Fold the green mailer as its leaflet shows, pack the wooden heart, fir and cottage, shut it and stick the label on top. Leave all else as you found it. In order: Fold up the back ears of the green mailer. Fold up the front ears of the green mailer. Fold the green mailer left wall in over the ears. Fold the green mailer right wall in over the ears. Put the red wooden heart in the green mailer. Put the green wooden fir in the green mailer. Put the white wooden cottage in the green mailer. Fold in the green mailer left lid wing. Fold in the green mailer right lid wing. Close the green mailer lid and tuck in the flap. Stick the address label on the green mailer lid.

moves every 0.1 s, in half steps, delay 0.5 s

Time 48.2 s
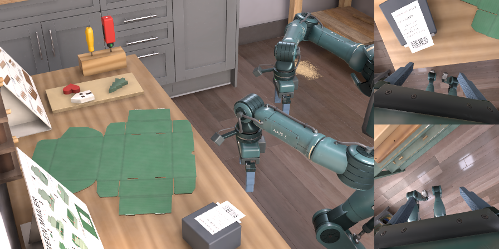C533 R570739627500600500496500600110e598695697 L532733536500600499495501600110e590689489

hold
R500496500 L500496500
R500486500e500486500 L500486500e500486500
R500470500e500468500 L500470500e500468500
R500456500e500456500 L500456500e500456500
R500448500e500454500 L500448500e499452502
R500446500e500452500 L500446500e499452502
R500450500e500452500 L500450500e500454500
R500452500e500452500 L500452500e500454500
R500454500e500454500 L500456500e500454500
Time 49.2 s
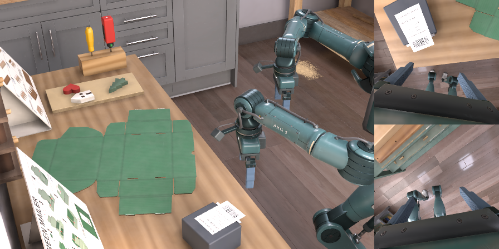C533 R570733627500600500496500600110e598689697 L532727536500600499495501600110e590683489

R500456500e500456500 L500456500e500454500
R500456500e500456500 L500456500e500456500
R500458500e500456500 L500456500e500456500
R500462500e500458500 L500462500e500458500
R500470500e500462500 L500472500e499462497
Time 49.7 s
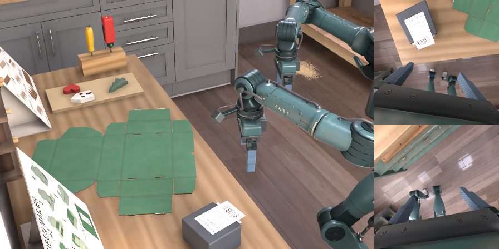C533 R570720628500600500496500600110e598676697 L532713536500600499495501600110e590671490

R500484500e498478499 L500484500
Re500492500 L500496500
hold
hold
hold
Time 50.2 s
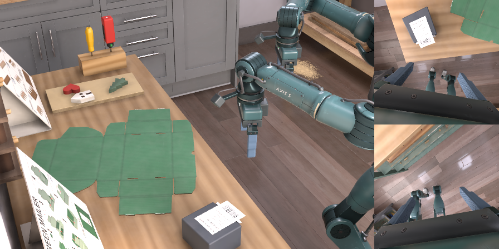C533 R570709627500600500496500600110e598665697 L532703536500600499495501600110e590659490

hold
B502499500
B506495500
B512490500
B518485500
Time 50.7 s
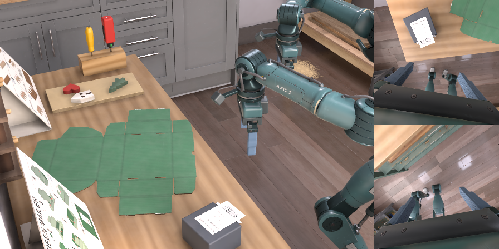C533 R570709628500600500497500600110e598664697 L532702536500600499495501600110e590658489

B524481499
B530477499
B534474499
B538470500
B541468500
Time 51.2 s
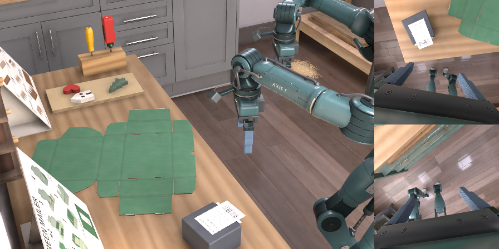C533 R565709631500600500497500600110e593664701 L528702539500600500495500600110e585658493

B545465499
B546464499
B547462499
B549461499
B549462499
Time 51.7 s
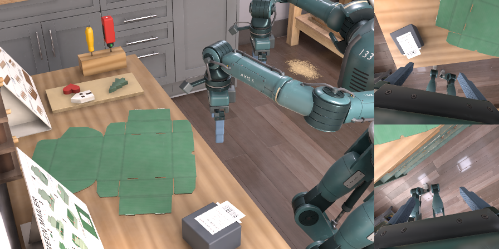C533 R546708645500600500497500600110e574664715 L508702553500600500496500600110e566658507

B548463499
B547463499
B545464499
B541467499
B538470500
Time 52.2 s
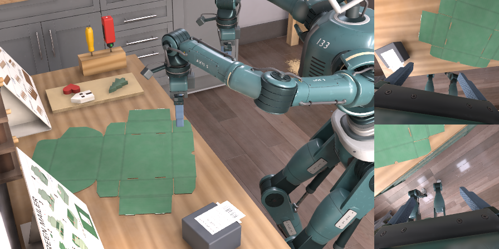C533 R520709664500600500497500600110e549664734 L482702573500600499496501600110e539658526

B535473500
B531477499
B525481499
B519485500
B513489500
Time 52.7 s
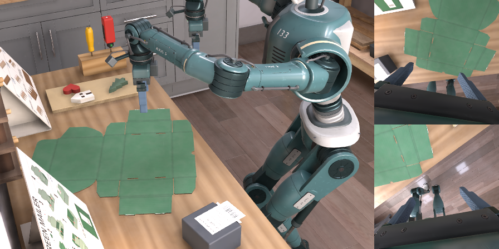C533 R496709682500600500497500600110e525664752 L458702591500600499496501600110e515658544

B507494500
hold
hold
hold
hold
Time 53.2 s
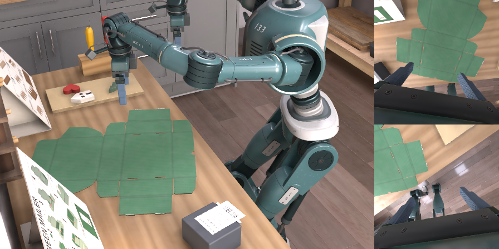C533 R484709692500600500498500600110e513664761 L445703600500600499496501600110e502658553

hold
R486520486500500500460 L504524483500500500460
R470544468501500503460 L507550464501500503460
R454566453501500503460 L506576447499500504460
R444578444499500504460 L510588437499500504460
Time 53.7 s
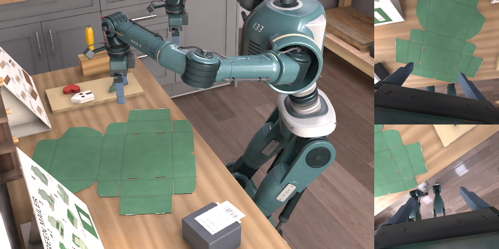C533 R483709692500600500498500600110e512664762 L445702601500600499496501600110e502658554

R440584441499500504460 L513594434501500503460
R442584440499500504460 L514596432502500504460e536538449
R440584441499498504460 L513596434501500506460e537532455
R439586440500498507460 L513594434499500504460
R439584440500500507460 L513594434499500504460
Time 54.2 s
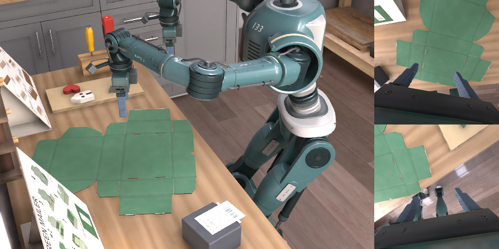C533 R474721683498600500498500600078e504669754 L446717591498600499497501600079e506666544

R440584441498500506460e471538428 L511594436499500504460
R445588445499500504467 L511598440499500504466
R451592451499500504500 L509598446
R469580470 L505582467501500503500
R488560490 L501560488
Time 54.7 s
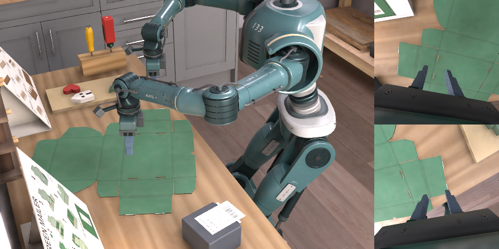C533 R459744667494600500497500600033e492680736 L450742573494600500497500600034e516676533

R497540501 L502540501
R499528502 L502528501
R497522501 L500520500
R499528502 L498520499
L498522499
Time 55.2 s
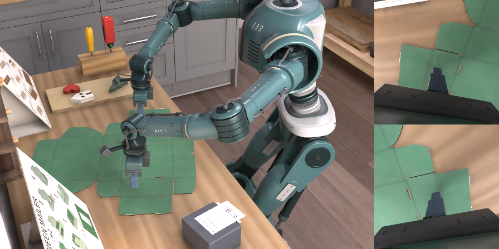C533 R449765657492600500497500600000e489690721 L452765562491600500497500600000e520685530

hold
hold
hold
hold
R508528506 L509522504
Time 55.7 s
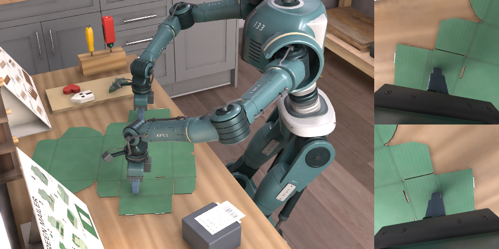C533 R449766657491600500497500600000e489691721 L452767562491600500497500600000e519686531

R521528509 L521522509
R538528515 L538522515
R551528521 L551522521e515500488
R549528520 L547522519e511496491
R538526515 L536520514e509502494
R526512512 L525506509e509500494
R516496508 L514488504e505494496
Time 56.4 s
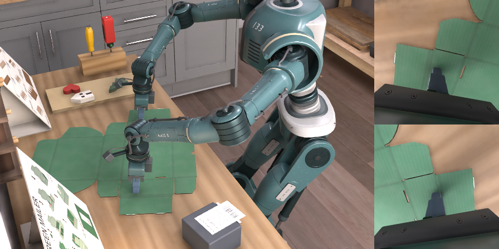C533 R451766658489599499497501600000e489691724 L454767563489599499497500600000e521686529

R499484509502498494500 L497478498502502494500
R477476509500498493500 L477472492500504493500
R456484516501496488500 L459484482499506487500
R440494522501492484500 L441496477501506484500
R431502524500492481500 L433502475502508482500
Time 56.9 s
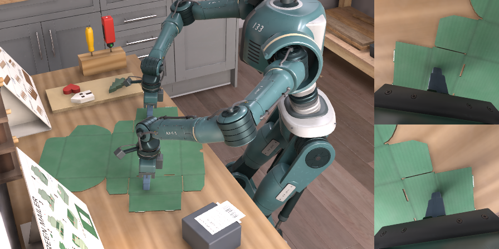C533 R458766661491600500497500600000e491691728 L461767566491600499497500600000e524684527

R432504522500492481500 L434504473500508481500
R447504518500492486500 L449504479500506486500
R463502512500494493500 L464502486501504491500
R481500507499498497500 L481500490499502497500
R493500503
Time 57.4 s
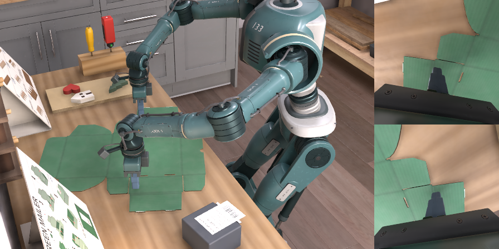C533 R446763665503600500492500600000e489690724 L449763561503600501502499600000e514685535

hold
hold
hold
hold
hold
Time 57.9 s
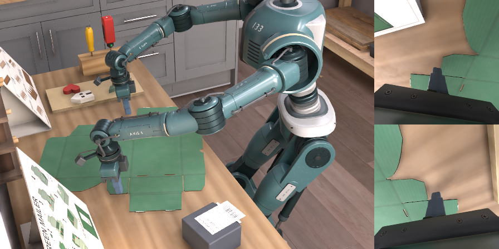C533 R438763668511599500488502599000e488691716 L441763558511599501506499600000e506687544

R492514494 L494518494
R484526487503500499500 L491534489
R489528488 L492534490
R496518495 L496518495
R499512502 L499512497
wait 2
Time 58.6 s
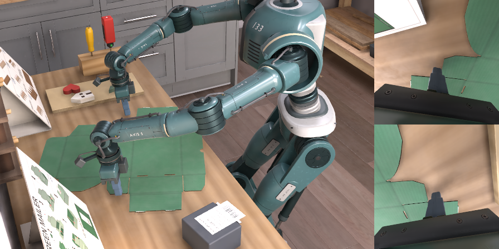C533 R436766667511599500488501599000e488693712 L440767556510599500506499600000e505690546

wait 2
R499510494 L499510504
R499508487 L499510512
R499508483 L498508518
R500506478497500501500 L497508522
R500500481497500505500 L500502519502502504500e499490494
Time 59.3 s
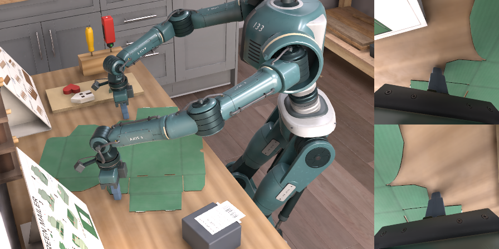C533 R436767666510599501488500599000e488694710 L440768556510600501506499600000e505690547

R502492487496500514500 L499494516501502513500
R499484494495500530500 L500486507503502528500
R500478493490498544500 L500478507507502543500
R503478488483498551500 L499474512516500552500
R503476485473498552500 L497474515527500554500
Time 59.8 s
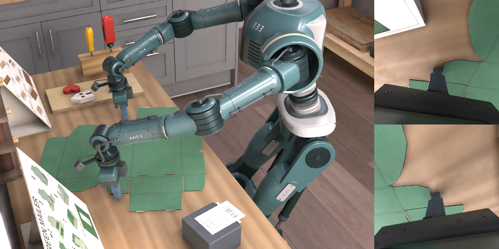C533 R436767664509600501489500599000e488694708 L439768558509600500505500600000e505689546

R503474478456496541500 L497474522541504544500
R503472471444492523500 L498472528552508527500
R505474467441490506500 L498472532556510513500
R504474464445490497500 L498476532554508502500
R503474459455494492500 L499476538545506494500
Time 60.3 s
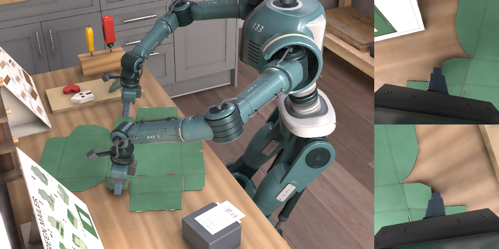C533 R435763663472596491488506599000e491689729 L439763559472596509506493600000e521686529

R503474452467496488500 L500474548532504488500e483506511
R504480440483500482500 L499480559518502483500e473496516
R503484435500504478500 L497484565502498479500e461486522
R503502430518504481500 L500502572484496477500
R501524429532502485500 L499522574470496480500
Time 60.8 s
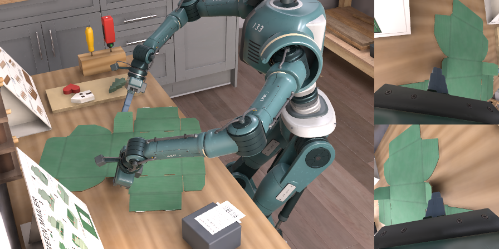C533 R435755657467579449482548586000e498694744 L439756565464579549513452587000e529691524

R499540440538502487500 L501540563462498485500
R500548452539502488500 L500550550461498486500
R500552467535502490500 L500552533466498487500
R500552478527500489500 L500552522474500488500
R501540488515500491500 L499540512484500492500
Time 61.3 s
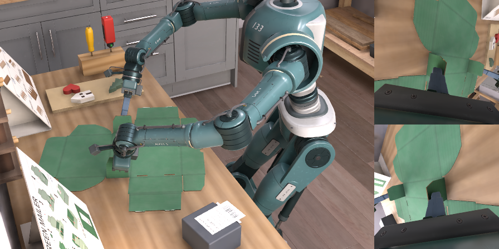C533 R436754639479586453492546588000e490692726 L439755583477586546503454589000e519688531

R501520496507500497500 L501522506493500496500
R502498494500500500500 L501498506501500498500e496492502
R501470491496500499500 L502468508506500499500e504480491
R507428490492500502500 L505426511508500503500e512466479
R514396497492500504500 L514394504508500503500e525456466
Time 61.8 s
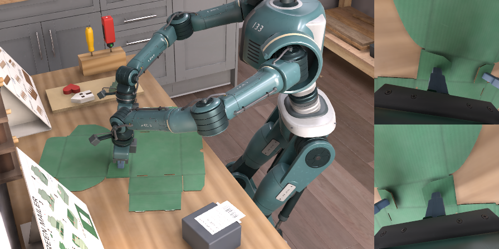C533 R436765631488597479496521598000e488693700 L438766591486597520498479598000e506687544

R539406514e494440560 L540406490e541458453
R574448537500500500500 L574448468500500500500e562470435
R595486556506502499500 L597488447494498498500
R599510568511506498500 L602510436489496498500
R597524574515506496500 L598524431486494496500
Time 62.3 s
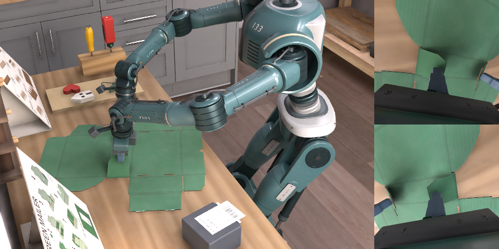C533 R438752630487596476496524597000e487686705 L440753592486596523499476597000e509681540

R595528577515506496500 L598530428484494495500
R593530576517506497500 L598532428483494496500
R596532576517506497500 L597530430485494497500
R596534576517506497500 L597534430486494496500
R594538572515506496500 L595538433486494496500
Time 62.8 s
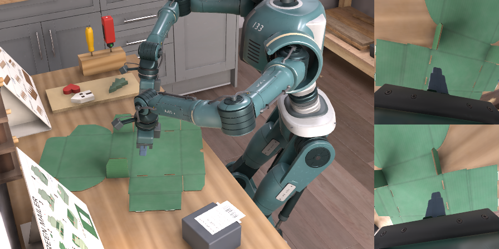C533 R461747644487598483499517598000e489678725 L463748579486598517496482598000e528677524

R575544554512506496500 L576544450488496497500
R547546526 L547546476
R522536507 L519536493
L506518499
hold
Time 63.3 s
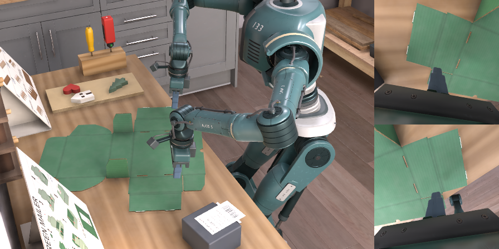C533 R485756664489599497504503600000e493679738 L489757561489599503490496599000e552679515

hold
hold
hold
hold
R499516502 L501514503498498499500
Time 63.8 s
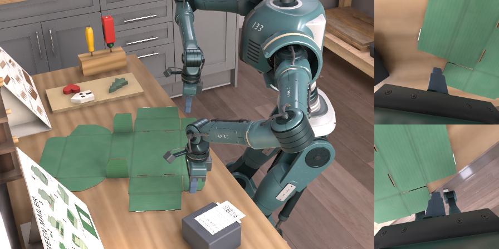C533 R492763668489599500506500600000e494683739 L496764557489599500489499599000e556680514

R497528505 L499526504
R498526503 L499526504500498500500
R498516499 L499516504
R501508491 L502508508
R501502488e493498488 L500508514
R499502483498498499500e493498486 L501508520e482496502
R499502483e493500486 L500506522e481496507
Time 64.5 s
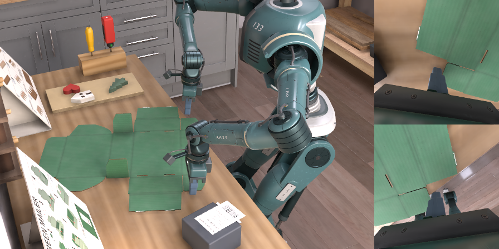C533 R491767668490599500506500600000e494685739 L495767558490599499488500599000e553681515

R499496487499500494500 L500500519504500493500
R500488493498500484500 L501492513503500485500
R499480494496500466500 L499484509508500467500
R500476493491500448500 L501476510514500449500
R500474486480500443500 L500474514525500444500
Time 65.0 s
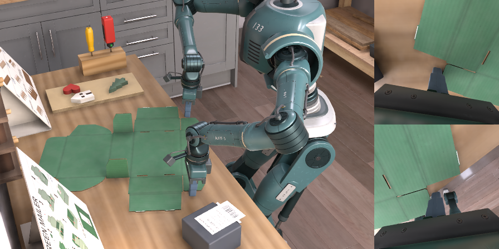C533 R491768666490599500505500600000e493685736 L495768559490599498488501599000e551680515

R502472482469502446500 L501472520534500448500
R503472478453504462500 L501472527549498465500
R503472473442508479500 L499472531559494484500
R503474471444510494500 L499474531557492497500
R502474468450508503500 L500474533552492505500
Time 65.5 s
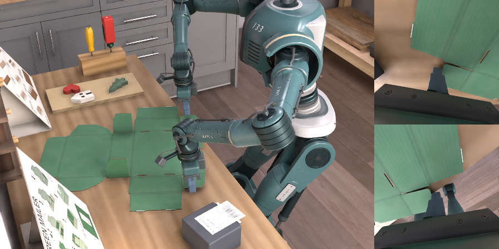C533 R491764666517598498506501600000e494685738 L496765561517598504487498599000e540680518

R501472462460504510500 L498470535538494511500
R501472455474502514500 L497470544525498517500
R500480442491498518500 L499480557508502520500
R500492435506496521500 L497494565494504520500e494492501
R500510431523496520500 L497512570476504518500e470488509
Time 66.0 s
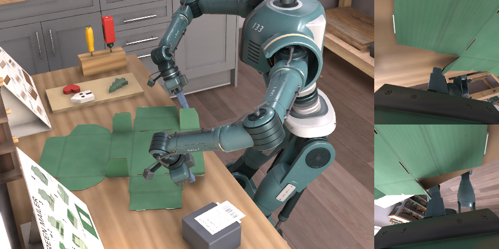C533 R492757660538582457513541590000e503694751 L496758567535582545481459589000e542682518

R501528433534498518500 L497528570464502515500
R499542444538498515500e445472387 L496542557461502512500
R497550457536498514500e459478391 L497550544463502512500
R497552472532500514500e475492414 L497552529471500512500
R500548481523500513500 L500550519478498512500
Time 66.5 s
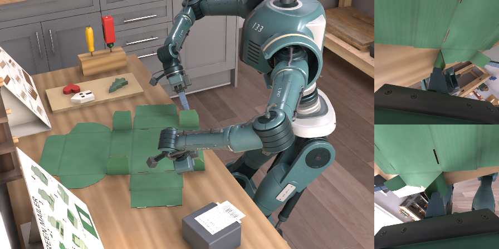C533 R492752646526582449505552585000e497692743 L495753581523582553489448585000e542681518

R501532491 L500532507487498506500
R502514497503500502540
R502490494498500499540 L502496504
R502458494495500497540 L501476506504502498500
R501414496493508496540 L501452506506500499500
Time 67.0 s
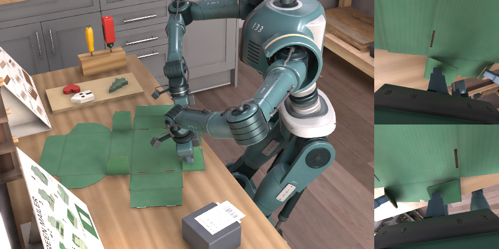C533 R492764634515596477499523597000e488689717 L494765593513596525495476597000e527682525

R499392497494518498540 L500434507506500499500
R501416506498538499540 L498432506506500499500
R499450516503556499540 L490434508504500501540
R497476522507566497540 L472446510500500507540
R496488524508568496540 L455464511496498514540e478476515
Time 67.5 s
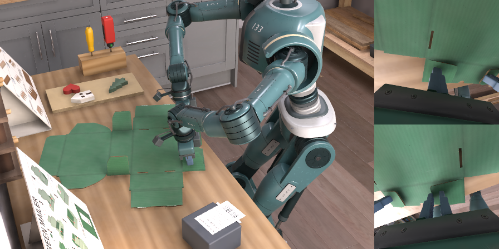C533 R492759632513597478499522597025e487684718 L494763594512597521495479598000e527680524

R497494522507568493540 L441486514489498517540e462482525
R496496521508566491536e503484509 L437506516484498513540e443490539
R496498521508566488500e502484501 L439522520480500508540
R496500521508566488500 L446532520478500505540
R496504521506566487500 L453542520478500500540
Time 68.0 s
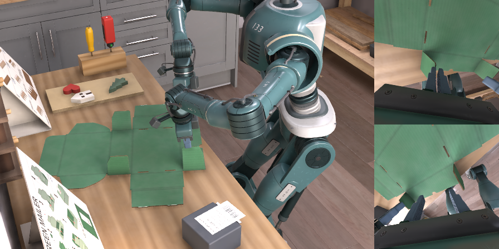C533 R492742635504597475541521589070e488675724 L490747596508597524496476597015e527675524

R494506520506568487500 L457548517481500500535
R494518520506566487500 L462552513488500499500
R492530519508562488500 L468554508494500501500
R490542512504538493500 L478546505
R491546503501516498500 L486532503
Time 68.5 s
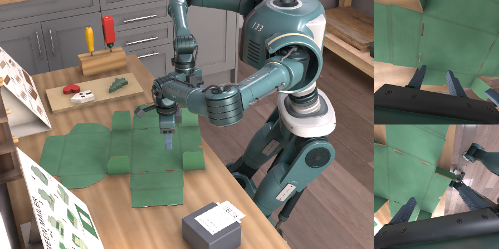C533 R491742641499598482586510549110e489672726 L475751601500600507496493600060e511674538

R494530501 L492516502
R497510501
hold
hold
L500500500
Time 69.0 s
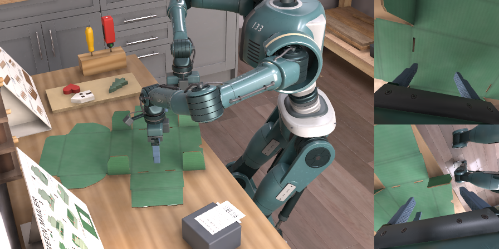C533 R489749645500599486600500504110e489677726 L467764604500600499497501600090e504680546

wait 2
R495500518500496500500 L502506508500498500500
R491500535500494500500 L502512518500496500500
R488500528 L502514523500496500500
R486498510 L500514522
R481492500 L501516513500498500500
R474486500 L501520506
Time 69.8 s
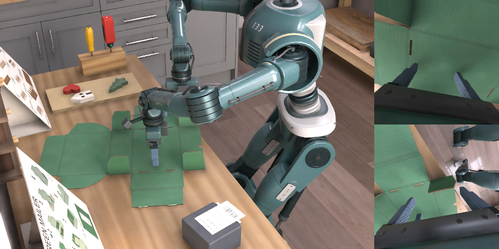C533 R488751645500599486600500504110e489678727 L466765604500600500497500600090e504681546

R461480498 L502522501
R446478498500500500500 L503522499501500498500
R432482498
R423490497501500503500e496490485
R417500498501500513500 Le498504503
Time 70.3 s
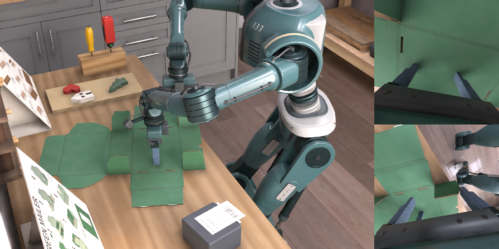C533 R485750650501599486600500506110e490677731 L466767608500600499494501600090e502683550

R420508498500502522500
R426516499500502526500
R436522499498502528500
R451524499498502525500
R462524499498500521500
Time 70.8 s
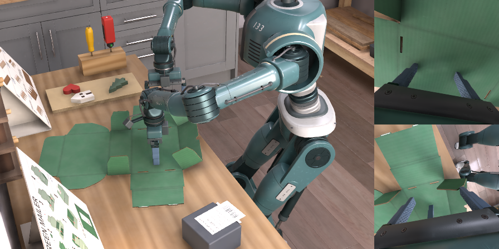C533 R471744649502599486600499506110e489674728 L466767608499600499494501600090e502682550

R466516497501500510500
R464506496501500498500
R451494494501498491500
R442494493502498487500
R443508496502498482500
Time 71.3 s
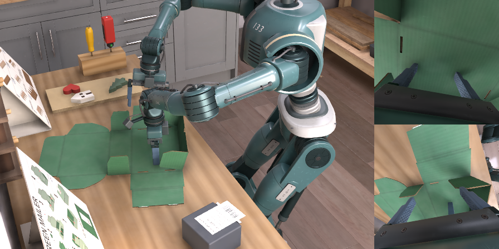C533 R455745649483597485598518504109e489675726 L466767608499600499494501600090e501682550

R453524498503498478500
R475530498500498481500
R496528499501500488500
R507520500
R513506502
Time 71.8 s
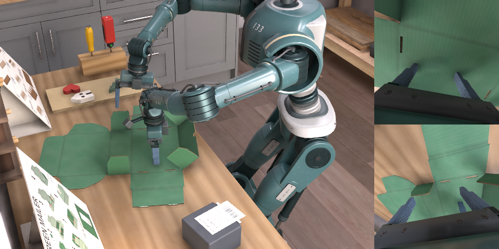C533 R443745647489598486599512505110e487678718 L466767608500600499494501600090e501682550

R518494502
R526488500499500497500
R538484501500500493500
R551480503501498491500
R563482503502498487500
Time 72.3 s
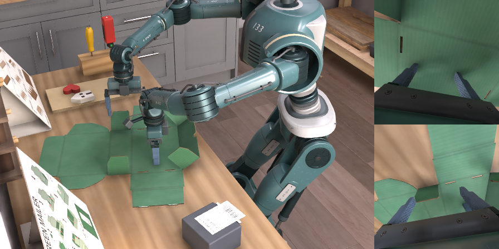C533 R440751647501599486600500506110e487682713 L466767608500600499494501600090e501682550

R570486503502498482500 L503522499
R570494503501498477500
R567500504502498472500
R562506505503498471500
R556510506503498473500
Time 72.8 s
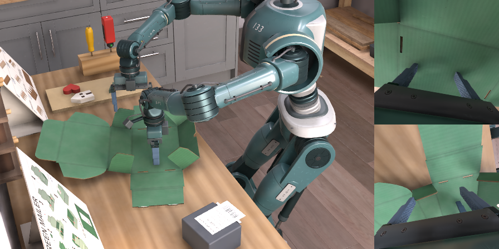C533 R448745648502599486600499506110e487678719 L466767608500600499494500600090e501682550

R547516505502500482500
R538520504501500488500e502504508
R531522504e501504506
R522520503
R515518503501502503500
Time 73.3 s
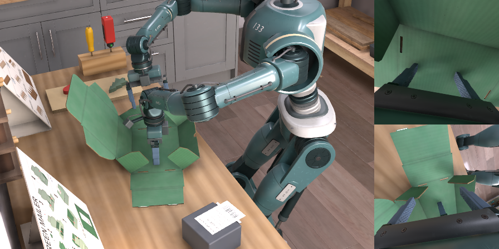C533 R464743649520597487598481508110e488679722 L466767608500600499494500600090e501682550

R507516500502502508500
R496510499501500503500
R488506499501500496487
R481506500500500493500
R481508500501500491478
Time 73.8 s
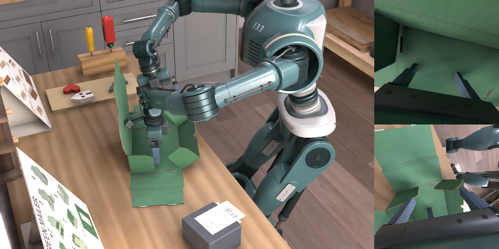C533 R472746649525596488597476508110e489680725 L466767608500600499494501600090e501682550

R482510498
R483512493501500498481
R483514493499500504500
R484516492499500509481
R483520493500502514500
